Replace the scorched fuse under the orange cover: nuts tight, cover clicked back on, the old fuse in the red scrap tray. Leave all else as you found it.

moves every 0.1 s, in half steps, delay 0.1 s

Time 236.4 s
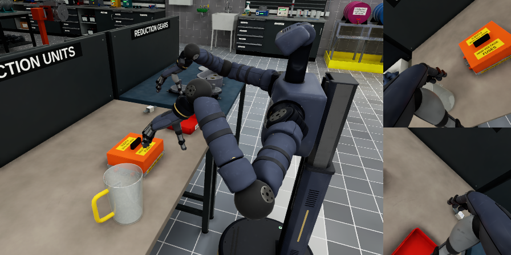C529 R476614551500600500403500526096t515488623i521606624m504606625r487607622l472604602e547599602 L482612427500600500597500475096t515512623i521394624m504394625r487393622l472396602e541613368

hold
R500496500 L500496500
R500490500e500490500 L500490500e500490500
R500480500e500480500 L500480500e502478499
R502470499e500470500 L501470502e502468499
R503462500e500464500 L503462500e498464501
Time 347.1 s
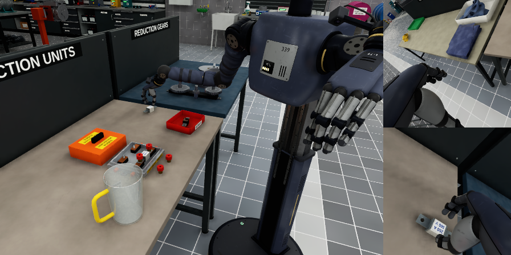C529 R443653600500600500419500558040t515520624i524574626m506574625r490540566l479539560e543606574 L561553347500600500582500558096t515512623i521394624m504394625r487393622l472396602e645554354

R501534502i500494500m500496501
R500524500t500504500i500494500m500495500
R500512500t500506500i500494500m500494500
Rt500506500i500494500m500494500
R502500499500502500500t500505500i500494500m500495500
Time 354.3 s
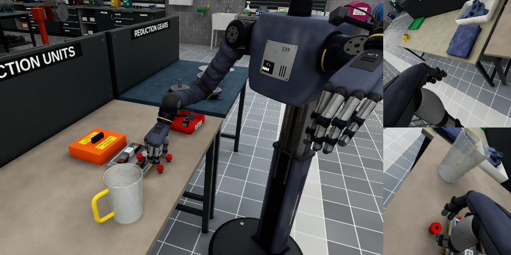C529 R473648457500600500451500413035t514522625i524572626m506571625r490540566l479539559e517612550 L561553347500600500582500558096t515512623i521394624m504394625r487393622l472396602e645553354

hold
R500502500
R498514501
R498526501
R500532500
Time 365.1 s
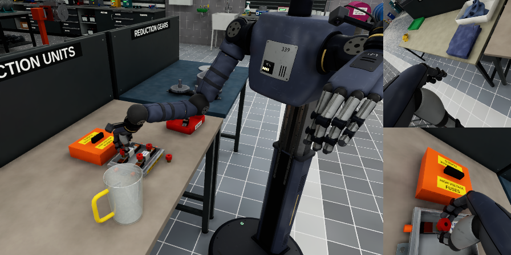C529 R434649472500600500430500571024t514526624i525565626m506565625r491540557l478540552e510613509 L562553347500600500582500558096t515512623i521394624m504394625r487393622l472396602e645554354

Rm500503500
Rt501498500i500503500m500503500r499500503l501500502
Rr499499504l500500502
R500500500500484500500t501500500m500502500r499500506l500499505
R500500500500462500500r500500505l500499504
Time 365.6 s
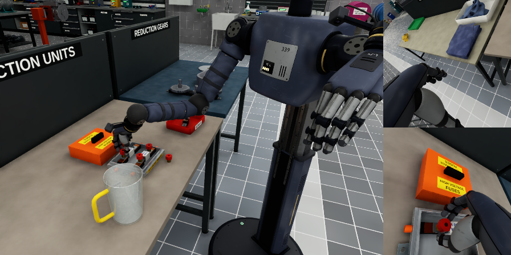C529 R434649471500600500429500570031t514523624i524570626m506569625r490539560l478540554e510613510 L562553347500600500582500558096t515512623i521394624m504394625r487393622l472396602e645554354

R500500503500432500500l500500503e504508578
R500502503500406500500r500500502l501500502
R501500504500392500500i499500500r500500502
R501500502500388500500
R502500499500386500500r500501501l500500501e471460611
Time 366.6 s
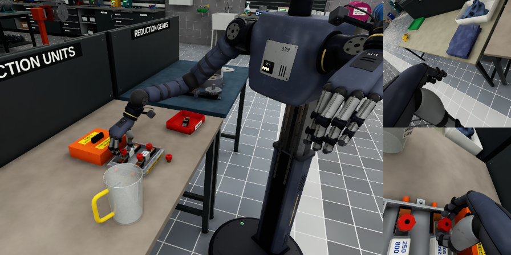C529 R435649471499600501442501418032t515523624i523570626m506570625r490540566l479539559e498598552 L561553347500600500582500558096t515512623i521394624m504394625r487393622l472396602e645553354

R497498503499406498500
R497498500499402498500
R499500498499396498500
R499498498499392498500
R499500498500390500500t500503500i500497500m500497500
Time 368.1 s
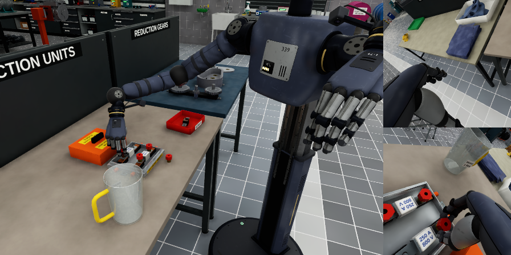C529 R434649472500600501495501400020t514528624i524563626m506564625r490540564l478539558e492594549 L561553347500600500582500558096t515512623i521394624m504394625r487393622l472396602e645554354

R500500500498592501500t503517495r500500497l501501498
R500500500498590501500l501500498e540534510
R500500500498590501500r500500497l500500498
R502500499501598502500r500500497l500500498
R502500499501608502500
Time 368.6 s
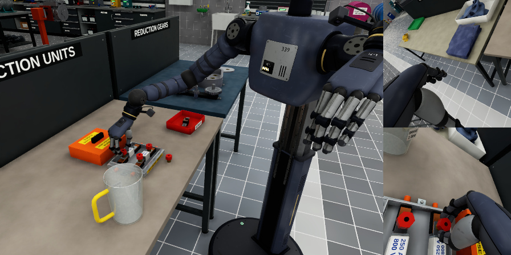C529 R434649472501600500422500438020t514529624i524563626m506563625r490540560l479540554e503604549 L561553347500600500582500558096t515512623i521394624m504394625r487393622l472396602e645554354

R500500500501612502500r500501497l500501498
R500500500501614502500
R499500498501614502500
R499500498501612502500m500492497r499501499l500501499
R499498498501594502500
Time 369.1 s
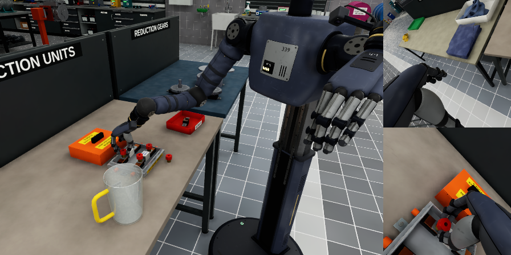C529 R434650472500600499406500535020t514528624i524563626m506563625r490541557l479541552e510614521 L562553347500600500582500558096t515512623i521394624m504394625r487393622l472396602e645554354

R499498498503570500500t502516496i499492498m500494498
R499498498502542499500t501506499i499497499m500497499
R499496498t501500500i500501500m500501500r501499500l500499501
Rt501498500i500502500m500501500
Rt501497500i500503500m500503500
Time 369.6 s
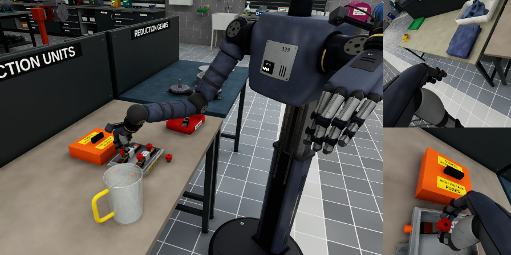C529 R434649472500600500430500572023t513526625i524564626m506564626r490541557l478541552e509613510 L561553347500600500582500558096t515512623i521394624m504394625r487393622l472396602e645554354

Rt501496500i500504500m500504500
Rt501496500i500506500m500505500r500499502l501500502
Rt501499500r499499506l500500502
Rr499500505l501499505
R501500502500482500500r500500503l500499503e499504527
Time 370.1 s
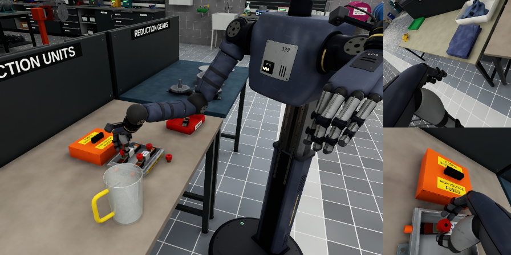C529 R434649471500600500430500571033t515522625i524570626m506570626r490540560l478540554e509612510 L562553347500600500582500558096t515512623i521394624m504394625r487393622l472396602e645554354

R501500502500458500500r500500502l500500503
R500500503500428500500i500499500r500500502l500500502
R500500503500404500500r500500502
R501500502500390500500r500500502e495488617
R501500502500388500500r500500502l500500501
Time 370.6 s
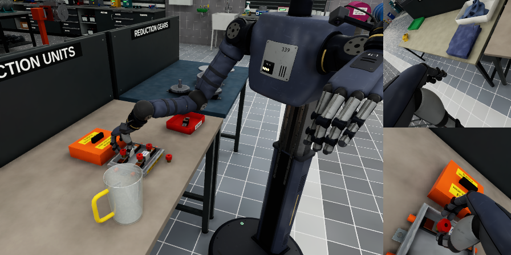C529 R434649472500600501402500520032t515523625i524570626m506570626r490540564l478540558e509613532 L562553347500600500582500558096t515512623i521394624m504394625r487393622l472396602e645554354

R500500500499388498500
R500500500499388498500
R500500500497394500500l501499501
R498498501497400500500
R498498501497406500500e450440524
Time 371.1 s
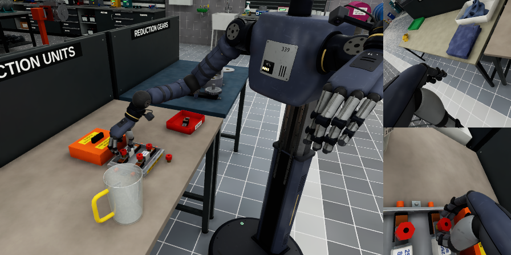C529 R435650471500600501430501428032t515523625i524570626m506570626r490540566l479539560e499599552 L561553347500600500582500558096t515512623i521394624m504394625r487393622l472396602e645554354

R497498503497410500500
R497498503499410498500
R497498500499406498500
R497498497499400498500
R500498497500394500500
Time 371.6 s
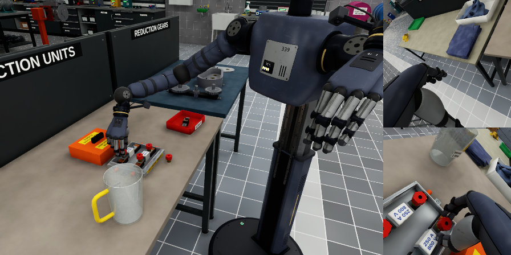C529 R434650472500600501508501400032t515523625i524570626m506570626r490540566l479539560e487591543 L562553347500600500582500558096t515512623i521394624m504394625r487393622l472396602e645553354

R499498498498392501500t500502500i500496500m500497500
R500500500500404500500t500506500i500493500m500494500
R500498500500426500500i500493500
R500498500501472502500t500505500i500493500m500494500
R501500502503522500500t500500499i499498499
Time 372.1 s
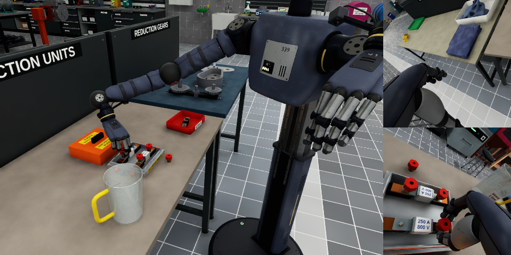C529 R434649471500600499578499437023t515527625i524565626m506565626r490540566l479539560e479583520 L561553347500600500582500558096t515512623i521394624m504394625r487393622l472396602e645553354

R501500504501566502500t500507498i499495498m500497498l500500499
R498502504500594500500t501514496i498493497m500495497r500500498l500500498
R498500504500606500500t502520494i498490497m500493496r500500497l501500497e546534613
R500500503500606500500t503518495r500500497
R501500502498600501500i498489497r500500497l501501497
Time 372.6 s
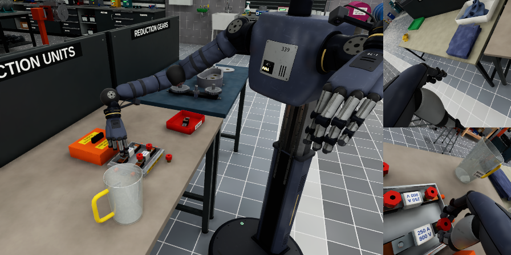C529 R434650472500600501518501402020t514529624i524564626m506564625r490540564l479539557e488592544 L561553348500600500582500558096t515512623i521394624m504394625r487393622l472396602e645554354

R501498502498594501500t503516496m499492497r500500497e543520560
R501498502498590501500r500500497l500500498
R502500499498588501500r500500497l500500498
R502500499498586501500
R502500499498590501500r500501497l500501498e542550475
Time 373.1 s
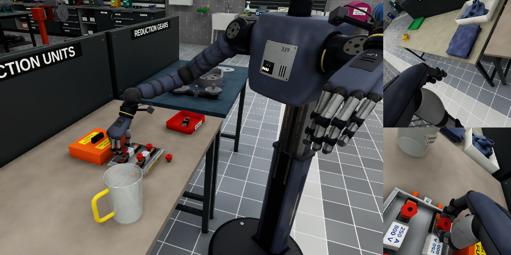C529 R434650472500600500439501421020t514529624i524564626m506563625r490540559l479539554e498598553 L561553347500600500582500558096t515512623i521394624m504394625r487393622l472396602e645554354

R502500499501602502500
R500500500501610502500
R499500498501614502500r499501499l500501499
R499498498501614502500
R499498498501614502500e509522382
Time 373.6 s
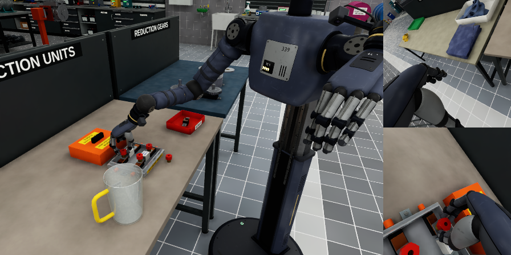C529 R434650472501600500400501504020t514528624i524563626m506563625r490541557l479541552e508612532 L562553347500600500582500558096t515512623i521394624m504394625r487393622l472396602e645553354

R499498498501606502500t503517495r500502499l500501499
R499498498501584502500
R499498498501558502500t502511497i499494498m500496498r500501500
R499496498501528502500t501502500i500499500m500499500r500499501l500499501
Rt500499500i500501500m500501500
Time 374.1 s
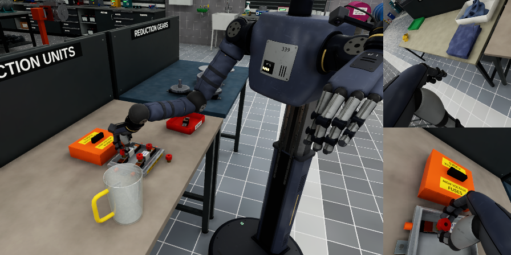C529 R434650472500600500429500571020t514528624i524563626m506563625r490542556l478542551e507612512 L562553347500600500582500558096t515512623i521394624m504394625r487393622l472396602e645553354

Rt501497500i500503500m500502500
Rt501497500i500504500m500503500
Rt501496500i500507500m500505500r500499501l501500501
Ri500505500m500505500r500498503l500500503
Rt500499500r500499506
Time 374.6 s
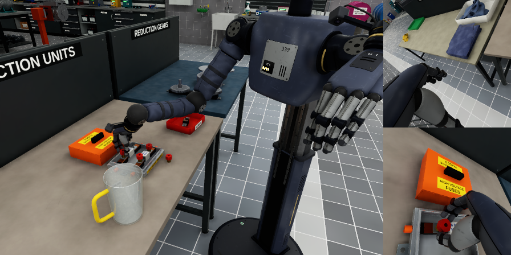C529 R434649471500600500430500571030t515523625i524569626m506568625r490541558l478541552e507612512 L562553347500600500582500558096t515512623i521394624m504394625r487393622l472396602e645553354

R501500502500492500500i500500499m501502500l500499503
R501500502500472500500r500500503
R500500503500444500500r500500502l500500502
R500500503500416500500r500500502l501500502e500502595
R500500503500396500500r500500502
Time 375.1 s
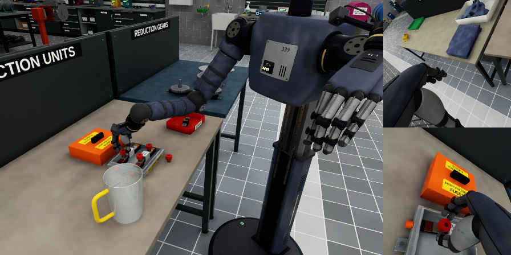C529 R434649471500600500412500548033t515523625i524570625m506570625r490540564l478540557e508613524 L562553347500600500582500558096t515512623i521394624m504394625r487393622l472396602e645554354

R501500502500388500500r500500502
R500500500499388498500l500500501
R502500499499388498500
R502498499499390498500
R500498500499400498500l500499501
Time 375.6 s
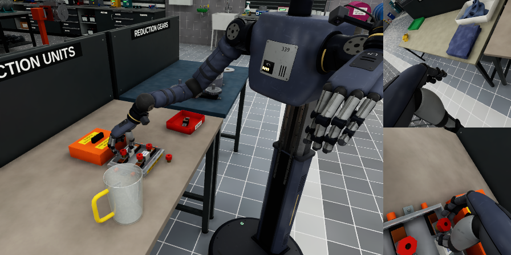C529 R435650472500600501413501450033t515523625i524570625m507571625r490540566l478540558e502603550 L562553347500600500582500558096t515512623i521394624m504394625r487393622l472396602e645554354

R496498501497408500500
R497500503497412500500e454446511
R497498503499414498500
R496498501499412498500
R499498498497406500500
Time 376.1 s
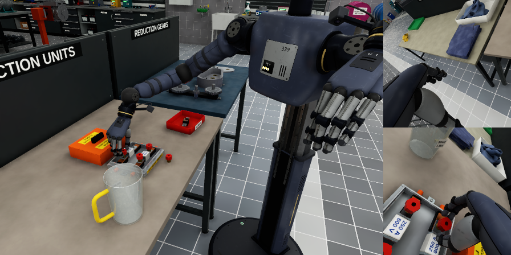C529 R434650472500600502479502402033t515523625i524570625m507571625r490540566l478539559e490591550 L562553347500600500582500558096t515512623i521394624m504394625r487393622l472396602e645553354

R500498497497400500500
R499498498500394500500
R499500498500392500500t500505500i500497501m500496500
R499498498500410500500t500506500i500496500m500495500
R500498500503438500500i500495500m500495500
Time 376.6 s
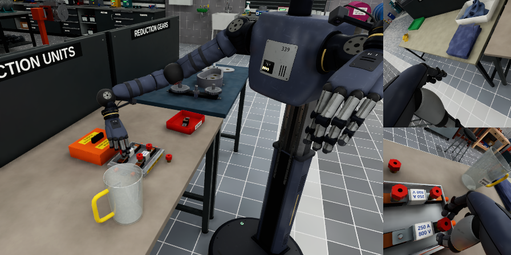C529 R434650471500600499566499425029t515525625i524569626m507569625r490540566l478539559e480584524 L561553347500600500582500558096t515512623i521394624m504394625r487393622l472396602e645553354

R501498502503488500500t500505500i500494500m500495500
R501500502500534500500t500500499m500495500
R501500504500574500500i499500500m500495500
R501502504500600500500t501507499i499498499m500498499
R500500503500608500500t502514497i499495498m500496497r500501498l501500498e546528616
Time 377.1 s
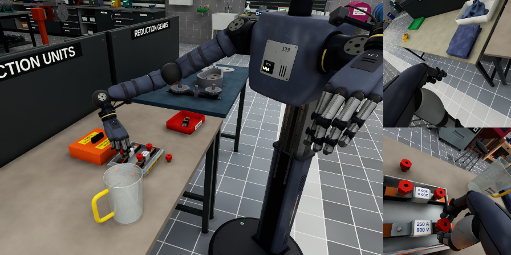C529 R434649471500600501550500413023t514526624i524565626m507563626r490540566l478539559e484589536 L562553347500600500582500558096t515512623i521394624m504394625r487393622l472396602e645553354

R500500503500606500500t503519495i499491497m499493496r500500497
R503502500498598501500t503518495m499491496l501501497e548526572
R502500499498594501500r500500497e552538545
R502500499498592501500r500500497l501500498
R502500499500590500500r500500497l500500498e541536507
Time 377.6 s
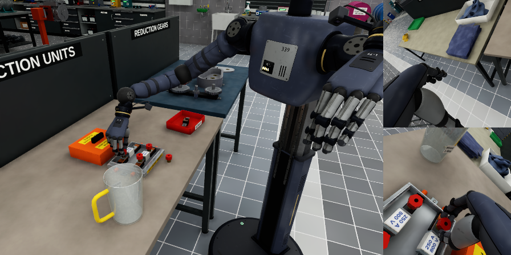C529 R434650472501600501461501408020t514529624i524564625m506564625r490540562l479540556e496596553 L561553347500600500582500558096t515512623i521394624m504394625r487393622l472396602e645554354

R502500499501590502500r500500497l500500498
R500500497500598503500
R500500497500608503500i498491498r500501497l500501498
R499500498501612502500
R499500498501614502500
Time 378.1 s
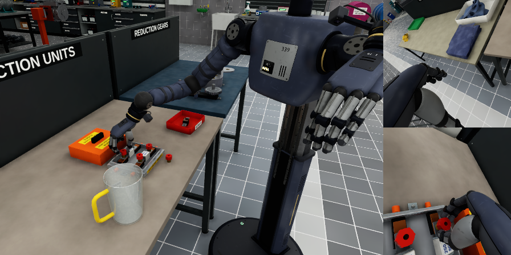C529 R434650472501600500404500473020t514529624i524565625m506564625r490540558l479540553e506610541 L562553348500600500582500558096t515512623i521394624m504394625r487393622l472396602e645554354

R499500498501614502500r500501499l500501498
R497500500501612502500
R499500498501596502500
R499498498501572502500t502515496i499492498m500494498r499501499
R499498498503542500500t501506499i500497499m500497499r500500499e488488455
